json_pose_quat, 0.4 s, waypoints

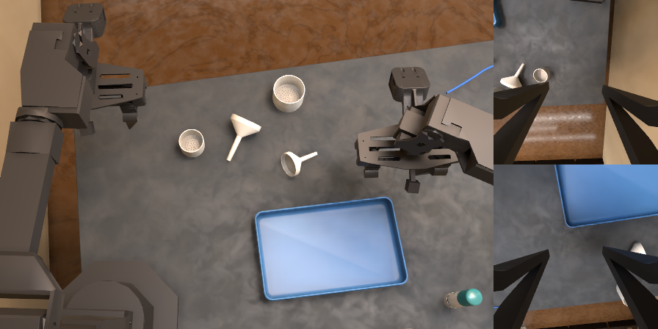R 287 23 120, 0 0 -100, -3 100 0, 66. L 338 459 199, -5 -1 -100, -3 100 0, 66. Camera 44 253 909, 31 0 -95, 0 -100 0
{"right": {"position": [0.287, 0.023, 0.120], "rotation": [0.000, 0.014, -1.000, 0.001], "gripper": 0.066}, "left": {"position": [0.338, 0.459, 0.199], "rotation": [0.023, 0.014, -1.000, 0.002], "gripper": 0.066}}

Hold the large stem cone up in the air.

{"right": {"position": [0.290, 0.026, 0.116], "rotation": [-0.006, 0.030, -1.000, -0.008]}, "left": {"position": [0.340, 0.456, 0.196], "rotation": [0.019, 0.043, -0.999, 0.004], "gripper": 0.059}}
